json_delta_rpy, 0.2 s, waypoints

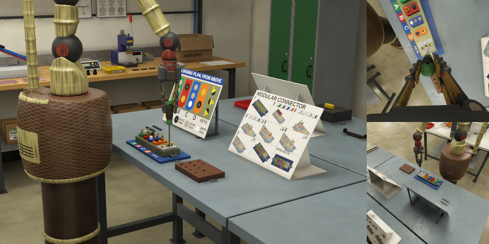R 292 -345 221, -1 1 -100, 83 -56 -1, 31. Base. Camera -1179 -1857 725, 69 67 -26, 70 -72 0

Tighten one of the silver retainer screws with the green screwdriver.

{"arm": {"position": {"x": 1.4, "y": -1.4, "z": 0.0}, "rotation": {"roll": 0.1, "pitch": 0.0, "yaw": 6.1}, "grip": 0.00}, "base": {"forward": 0.0, "left": -0.2, "turn_left": 0.0}}
